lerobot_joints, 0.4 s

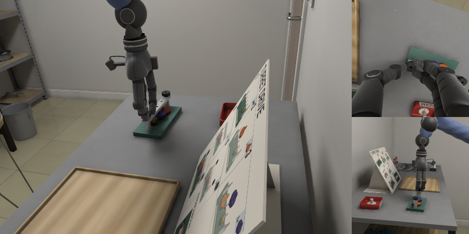R joints 117 26 -108 109 -78 20 89, 708 -61 906, 1 -1 -100, 13 99 -1, 15, tips 0 -21 176, 15 18 178, -15 15 177. Torso joints 504. Base. Camera 796 -805 1282, -1 88 -48, 100 -4 -8
{"j1.pos": 117.0, "j2.pos": 26.2, "j3.pos": -107.5, "j4.pos": 109.1, "j5.pos": -77.7, "j6.pos": 20.3, "j7.pos": 88.8, "grip.pos": 10, "thumb_x.pos": 0.0, "thumb_y.pos": -20.9, "thumb_z.pos": 176.0, "index_x.pos": 15.2, "index_y.pos": 17.8, "index_z.pos": 177.7, "middle_x.pos": -15.2, "middle_y.pos": 15.0, "middle_z.pos": 177.0, "t1.pos": 504.3, "forward.pos": 0.0, "left.pos": 0.0, "turn_left.pos": 0.0}

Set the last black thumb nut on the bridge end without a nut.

{"j1.pos": 117.3, "j2.pos": 26.2, "j3.pos": -108.2, "j4.pos": 109.6, "j5.pos": -76.7, "j6.pos": 20.4, "j7.pos": 133.0, "grip.pos": 0, "thumb_x.pos": 0.0, "thumb_y.pos": -10.2, "thumb_z.pos": 172.4, "index_x.pos": 15.2, "index_y.pos": 9.6, "index_z.pos": 174.8, "middle_x.pos": -15.2, "middle_y.pos": 9.2, "middle_z.pos": 174.8, "t1.pos": 505.2, "forward.pos": 0.0, "left.pos": 0.0, "turn_left.pos": 0.0}
